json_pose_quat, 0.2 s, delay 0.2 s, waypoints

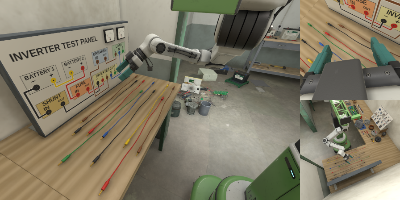R 780 -64 223, 57 52 -64, 67 -74 0, 94. Base. Camera 388 475 518, 31 -76 -57, -91 -41 5
{"arm": {"position": [0.780, -0.064, 0.223], "rotation": [0.154, -0.844, -0.327, -0.396], "gripper": 0.094}, "base": [0.000, 0.000, 0.000]}

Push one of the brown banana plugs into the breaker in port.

{"arm": {"position": [0.786, -0.056, 0.216], "gripper": 0.054}}
